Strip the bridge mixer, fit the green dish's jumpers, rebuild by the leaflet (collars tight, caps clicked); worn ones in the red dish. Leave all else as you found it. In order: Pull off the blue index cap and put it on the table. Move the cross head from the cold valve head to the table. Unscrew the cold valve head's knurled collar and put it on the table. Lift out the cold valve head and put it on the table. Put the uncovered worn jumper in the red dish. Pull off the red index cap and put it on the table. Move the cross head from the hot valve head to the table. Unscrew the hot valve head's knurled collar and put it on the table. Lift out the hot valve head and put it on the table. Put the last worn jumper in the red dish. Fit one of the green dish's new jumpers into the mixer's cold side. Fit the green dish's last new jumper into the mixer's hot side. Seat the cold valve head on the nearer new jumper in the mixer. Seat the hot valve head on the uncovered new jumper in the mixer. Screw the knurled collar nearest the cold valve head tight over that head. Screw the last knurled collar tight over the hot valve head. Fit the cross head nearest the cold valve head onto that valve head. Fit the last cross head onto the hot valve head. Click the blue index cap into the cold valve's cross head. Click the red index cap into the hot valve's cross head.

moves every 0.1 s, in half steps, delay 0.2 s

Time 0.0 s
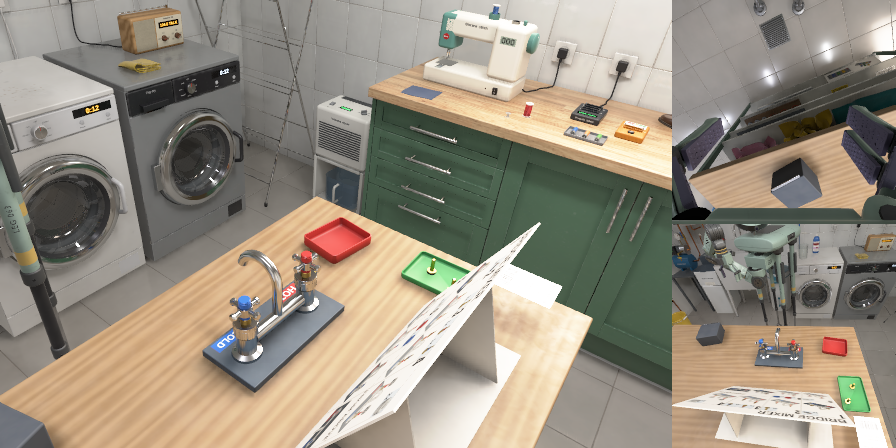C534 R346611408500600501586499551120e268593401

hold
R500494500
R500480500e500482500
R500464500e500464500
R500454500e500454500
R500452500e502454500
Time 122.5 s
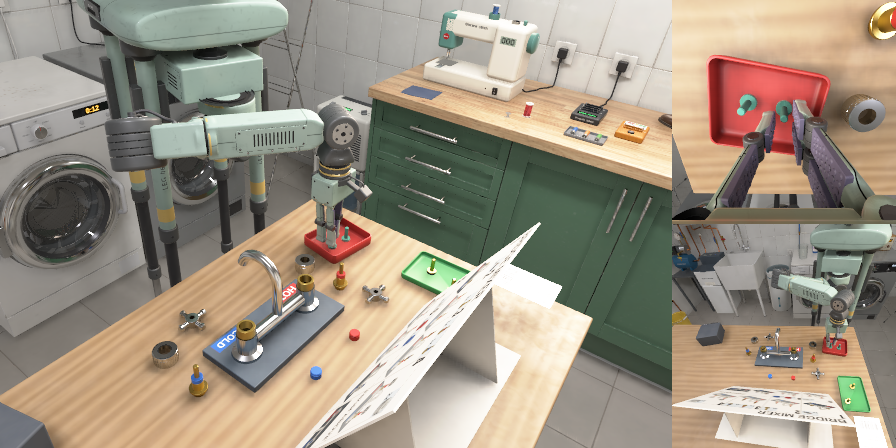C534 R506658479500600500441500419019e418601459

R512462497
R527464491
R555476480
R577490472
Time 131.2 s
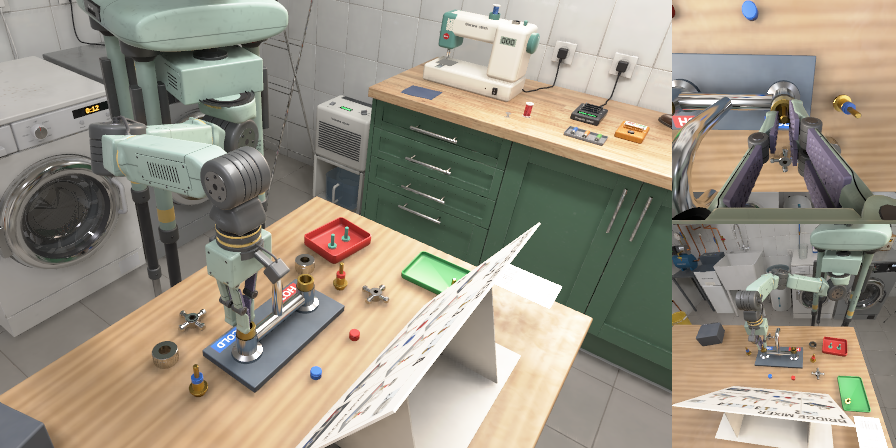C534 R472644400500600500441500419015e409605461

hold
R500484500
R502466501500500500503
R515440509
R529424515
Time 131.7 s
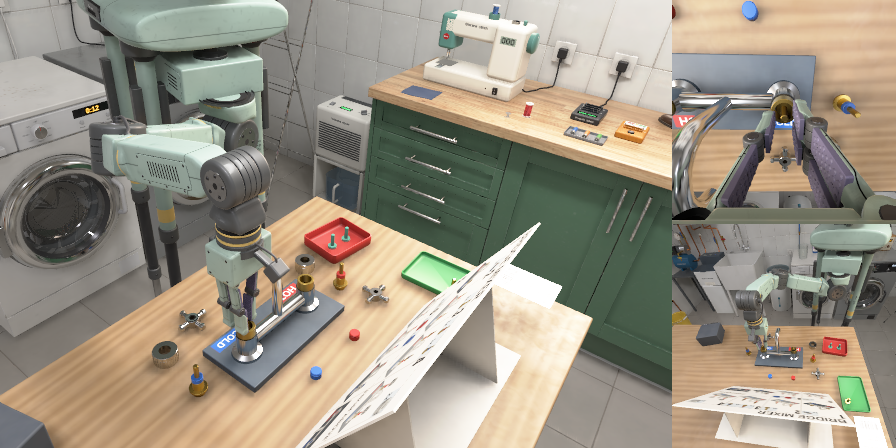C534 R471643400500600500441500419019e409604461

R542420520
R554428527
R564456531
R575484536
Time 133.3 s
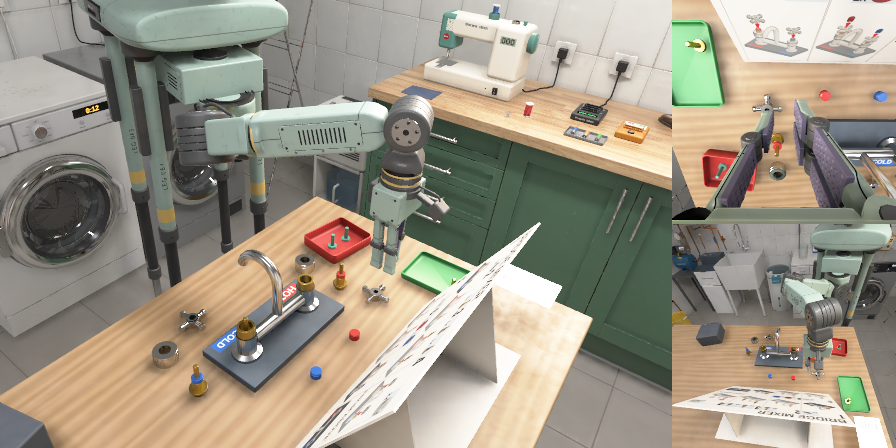C534 R533635430499600500441499419022e450596458

R590528545
R588530544
R573532535500500498500
R554534525
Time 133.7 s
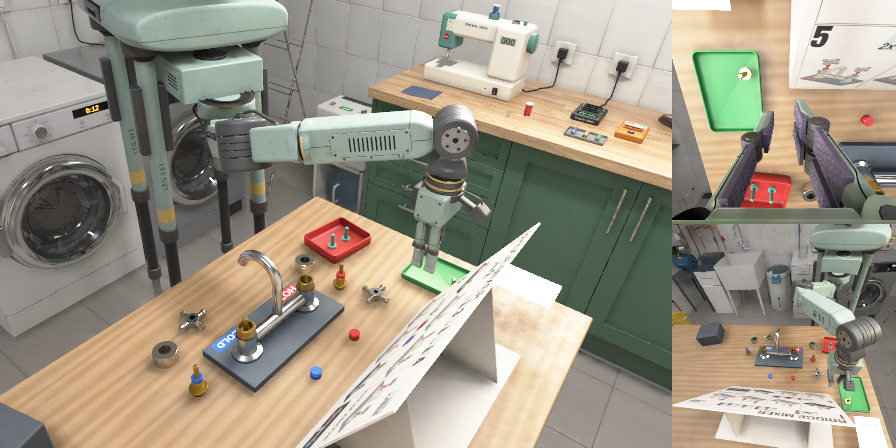C534 R553641440499600500441500419022e467599460

R531528515
R516522506
R504512501
hold
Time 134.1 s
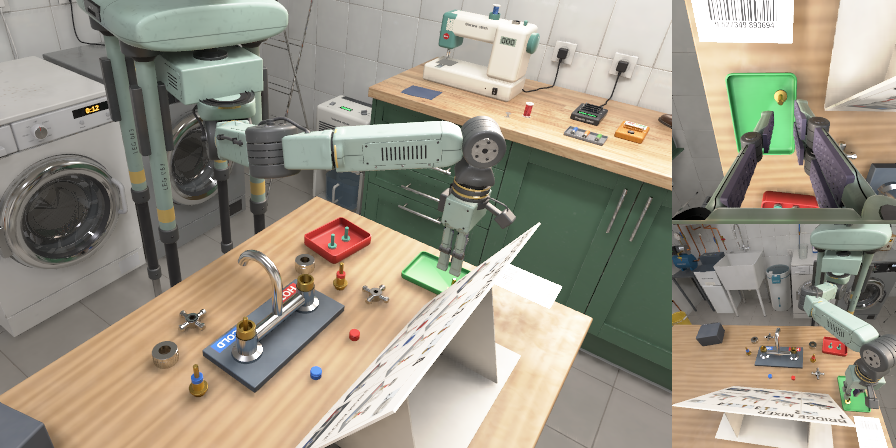C534 R565649446499600500441500419022e478603463

hold
hold
R500512500
R500526500
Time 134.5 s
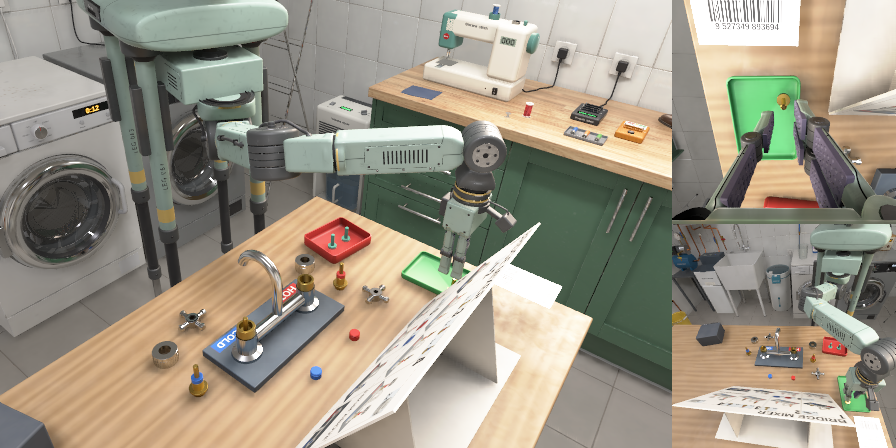C534 R565650446500600500441500419022e478603463

R502532500
R502530500
R500524500
R498516500
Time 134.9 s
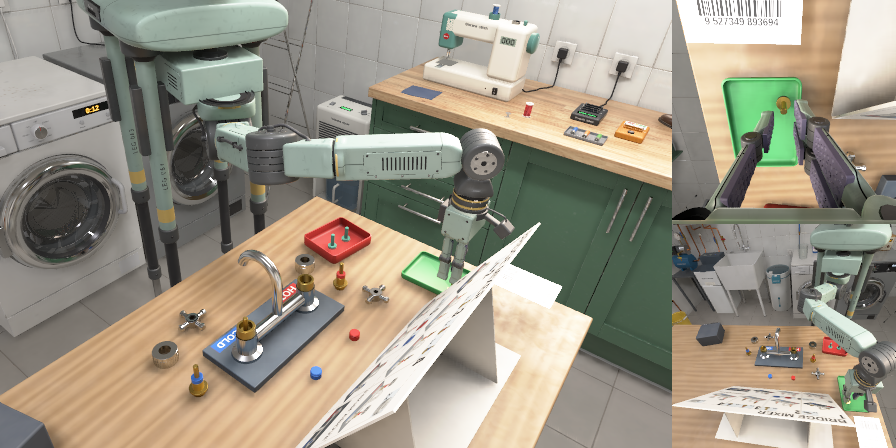C534 R566655446500600500441500419022e477606461

hold
hold
R502500500
R502500500500500500478
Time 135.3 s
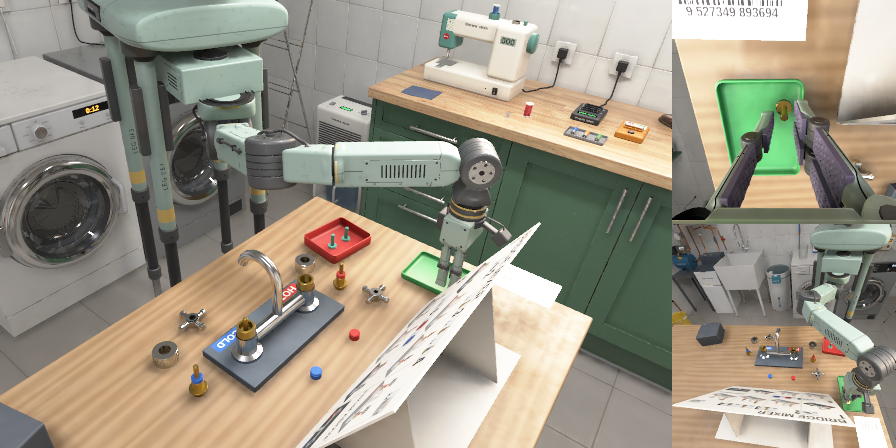C534 R565658447500600500441500419022e477607461

R500500500
hold
hold
hold
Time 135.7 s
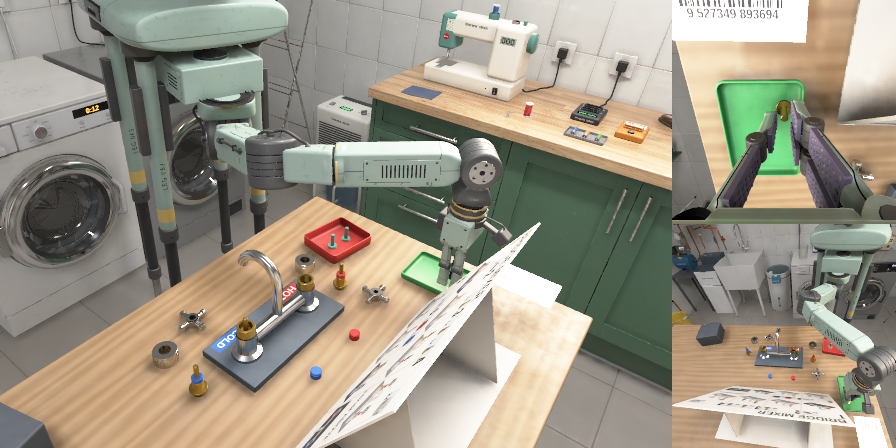C534 R566658447500600500441500419011e477607461

hold
hold
hold
hold
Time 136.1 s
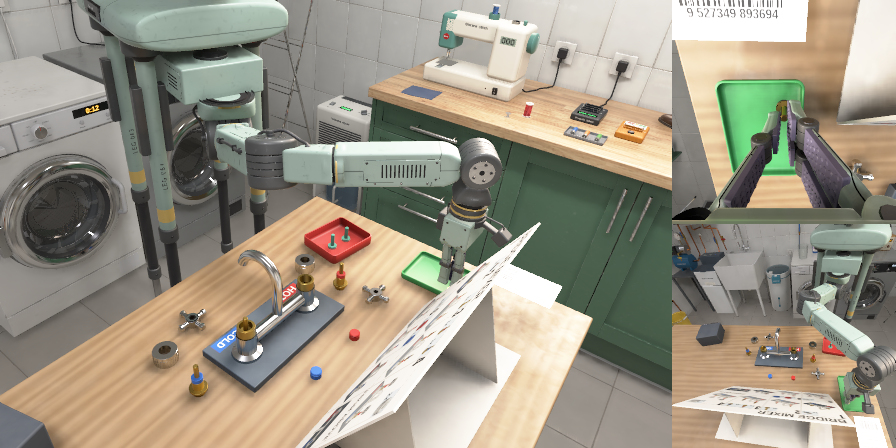C534 R566658447500600500441500419007e477607461

hold
R500486500
R498468500
R492448500
R481438497
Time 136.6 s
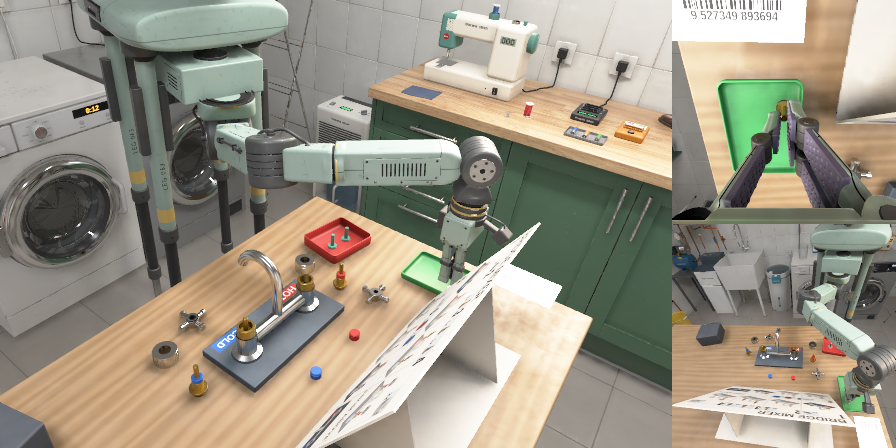C534 R566656446500600500441500419007e477607461

R458450490
R434470484
R415482481
R406486481
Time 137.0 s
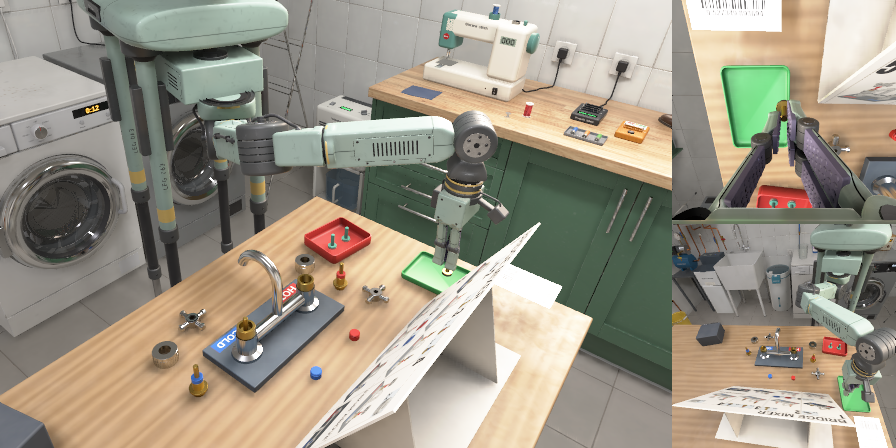C534 R559645445500600499441499419007e473601462

R402488480e407498483
R401488478
R401488478
R399488478
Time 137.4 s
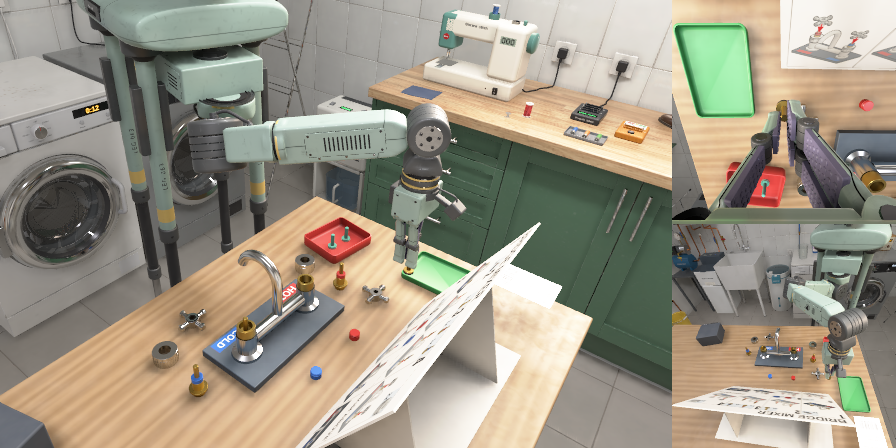C534 R539641441501600499441500419007e454599457

R402488480
R399488478
R401486478
R406488479
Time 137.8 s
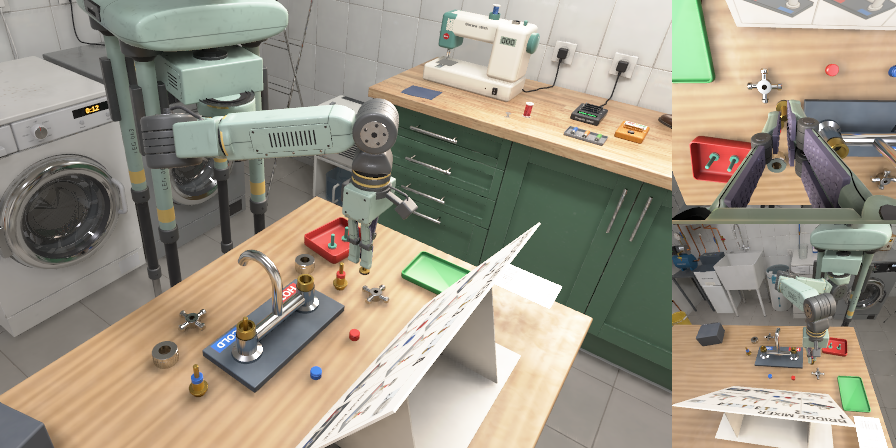C534 R517638436501600499441500419007e434598457

R421492483
R436496485
R456500491
R474502494
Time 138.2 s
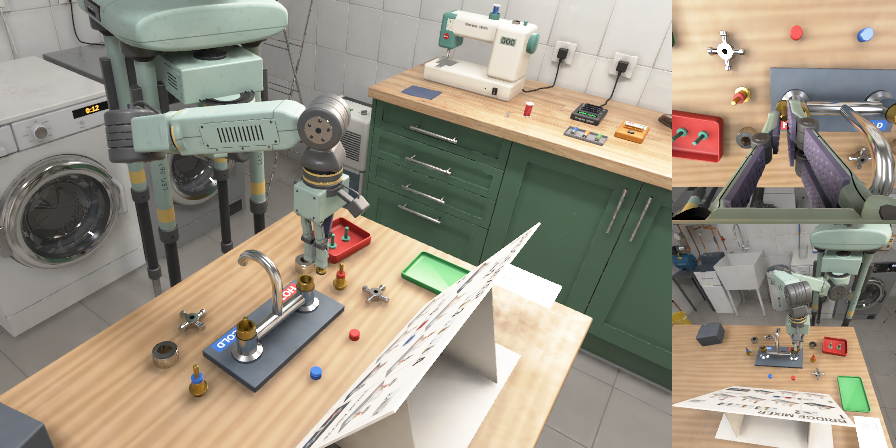C534 R499636432501600500441500419007e417598461

R487500497
hold
hold
hold
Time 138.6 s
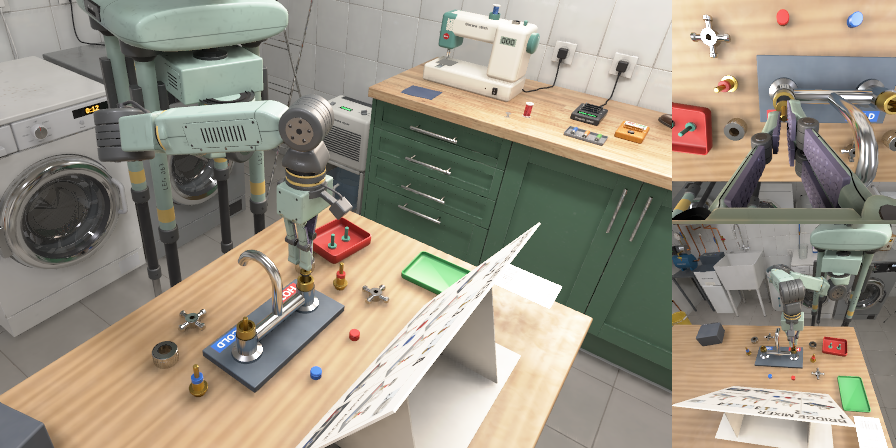C534 R493636430500600500441500419007e412599462

hold
R502502500
R502506500
R500508500
R500510500
R500510500
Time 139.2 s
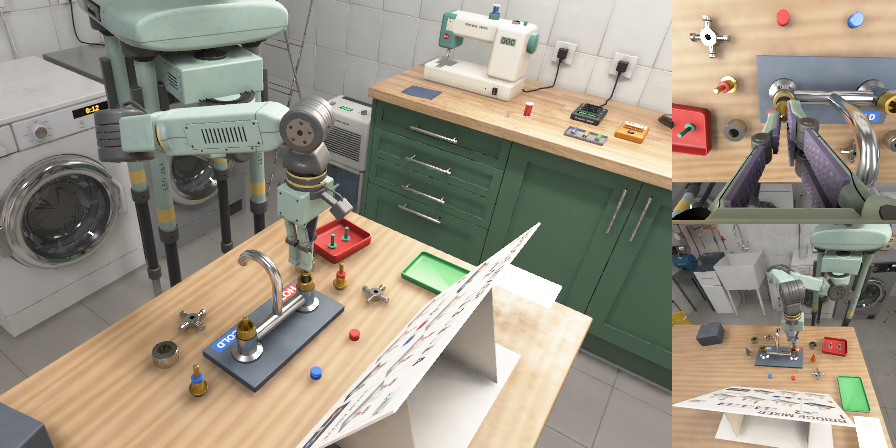C534 R494637430500600500441500419007e412599462

R500512500
R498512500
R498510500
R500510500
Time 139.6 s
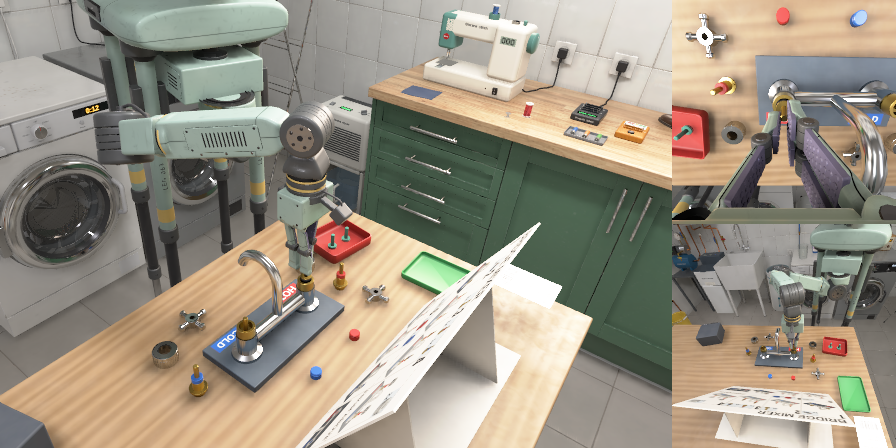C534 R494639430500600500441500419007e412600462

R500510500
R500510500
R500510500
R500510500
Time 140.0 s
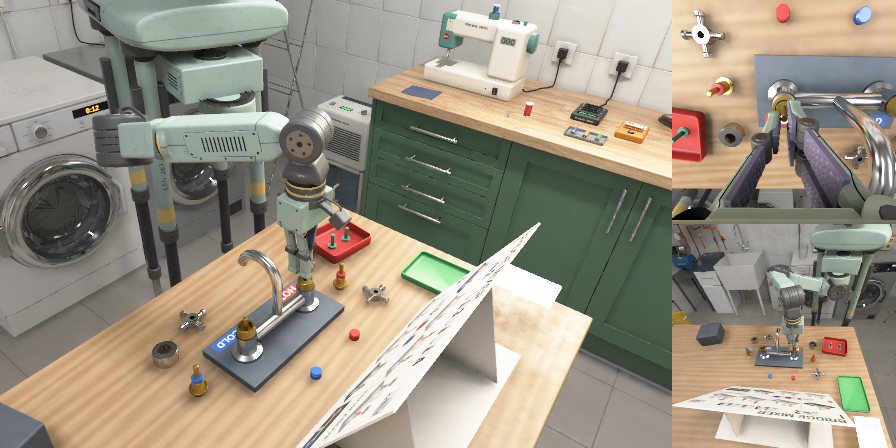C534 R494641430500600500441500419007e411601462

R500508498
R500506498
R500504500500498500512
hold
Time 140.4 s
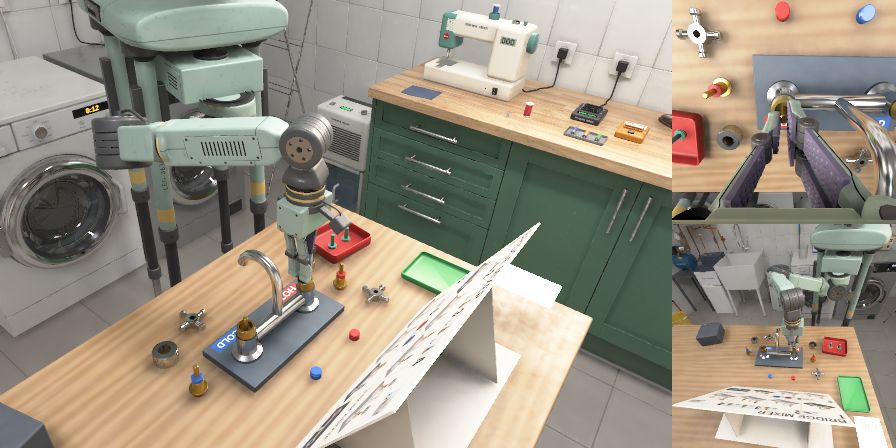C534 R494643430500600500441500419007e411602461

hold
R500500500
hold
hold
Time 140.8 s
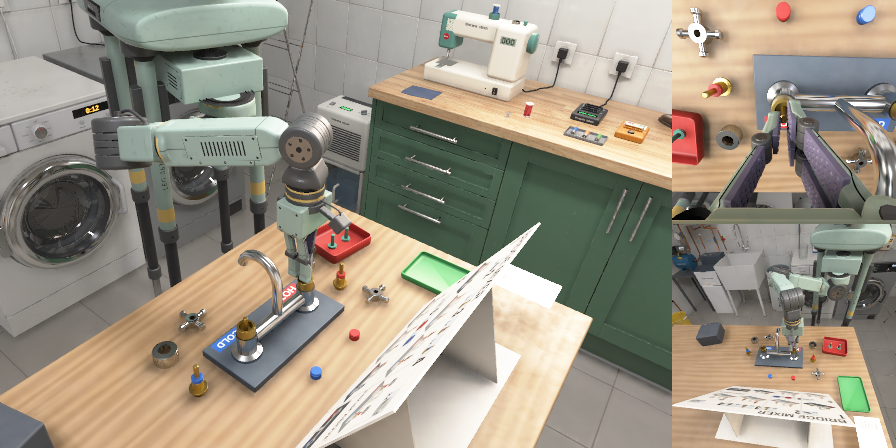C534 R494643430501600500442500419007e411602461

R500500500
hold
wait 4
R500486500
R500468498500500500513
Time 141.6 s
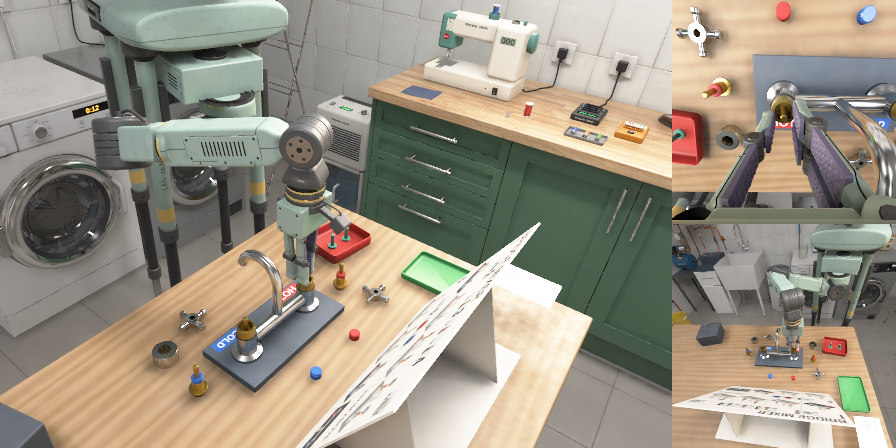C534 R494643430500600500442500419019e411602461

R494442493
R488422485
R479414476
R473422468
